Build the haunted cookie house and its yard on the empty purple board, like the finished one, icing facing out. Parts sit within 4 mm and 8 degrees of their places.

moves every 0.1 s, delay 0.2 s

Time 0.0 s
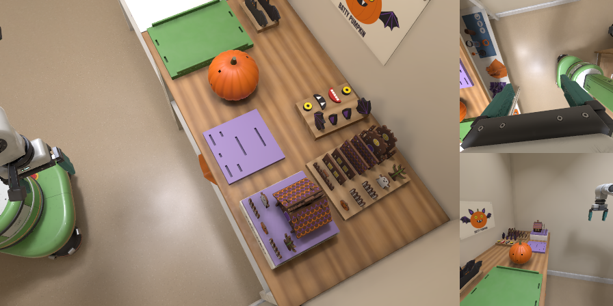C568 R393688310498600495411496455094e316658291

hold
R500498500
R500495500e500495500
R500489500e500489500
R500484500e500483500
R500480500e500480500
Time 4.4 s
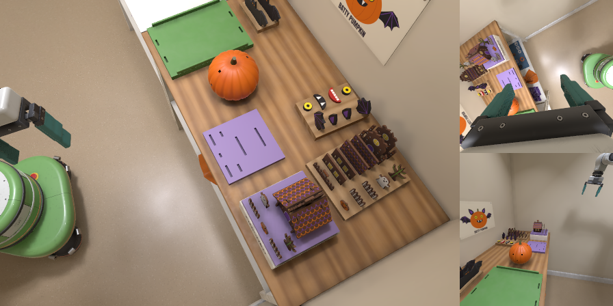C568 R419638308526596488405523480094e324608289

R567500518504510471500e525516499
R564497526507506472500e525519499
R558495533508503473500e525518501
R551495539509500475500e524517502
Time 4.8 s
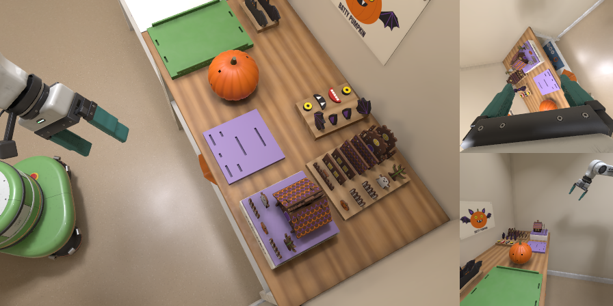C568 R447639313558580485419558498094e335614288

R543495544510497478500e522515503
R534496545510494481500e520516503
R525497543509493485500e518515503
R517498538508493488500e513512502
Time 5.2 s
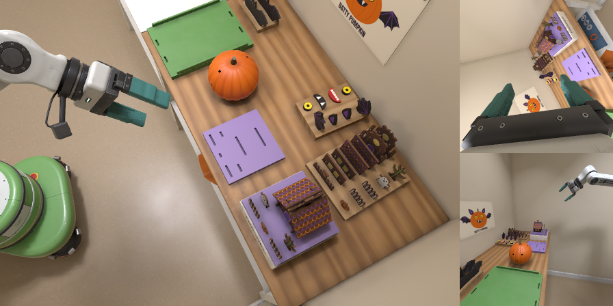C568 R467637329581558495442581507094e346621290

R511498530507494491500e510509502
R506499520504496495500e506506501
R502499510502498498500e504503501
Re501502500
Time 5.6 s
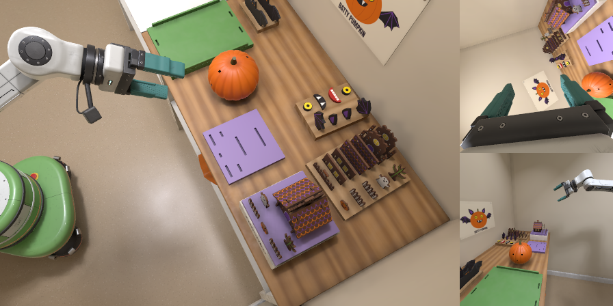C568 R474637344589545508454588512094e352626291

R500500500
hold
hold
Re503509499
Re509527498
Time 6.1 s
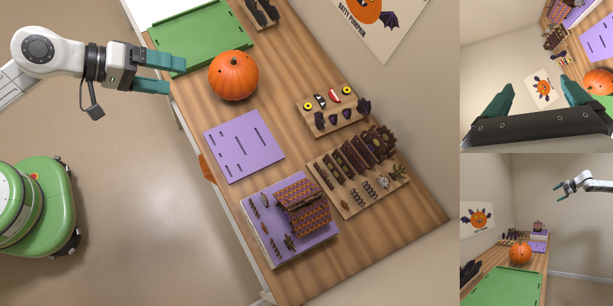C568 R474637345589544509455589512094e353627291

Re515544499
Re519550503
Re519548506
Re520545511
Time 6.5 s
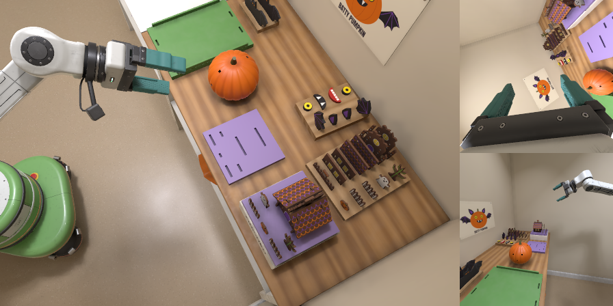C568 R474637345589544510455588512094e356637291

Re522545516
Re521545519
Re521540522
Re521537525
